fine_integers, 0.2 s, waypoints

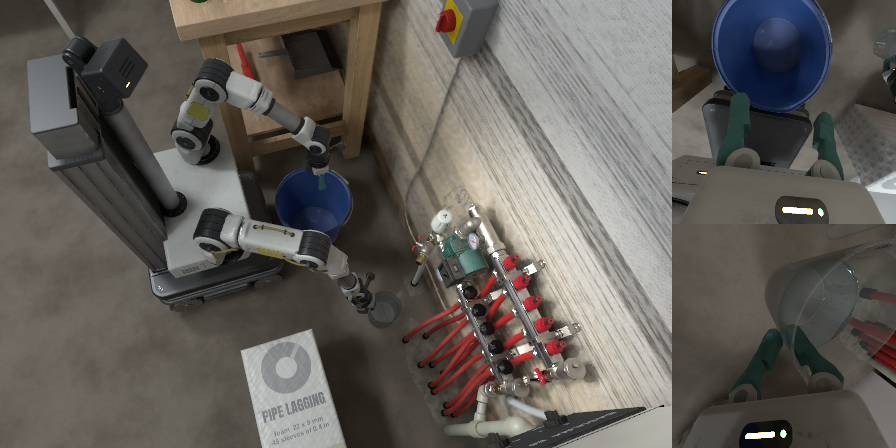R 476 -408 115, 31 -15 -94, 84 -41 35, 4. L 401 -28 461, 0 0 -100, 0 -100 0, 72. Camera 174 -757 1705, 17 40 -90, 95 -31 4
47589,-40809,11496,23958,15047,2689,427,40114,-2830,46075,-31394,6,35,7200

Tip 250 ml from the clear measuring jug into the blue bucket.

47593,-40838,11627,23881,14990,2758,27,40102,-2826,46077,-31403,5,14,7200
